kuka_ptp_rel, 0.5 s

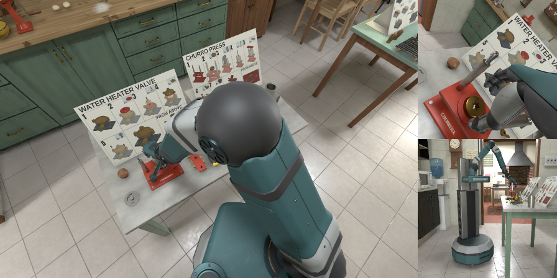R joints -69 34 122 -14 1, 228 491 938, 0 2 -100, 36 93 1, 69, tips 15 5 124, 24 89 125, 6 89 126. Torso joints 709. Base. Head 19 60. Camera 3 196 1643, 47 17 -87, 33 -94 0

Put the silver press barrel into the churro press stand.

PTP_REL {A1 1.98, A2 -14.74, A3 -0.16, A4 15.09, A5 0.27}
GRIP(74.3)
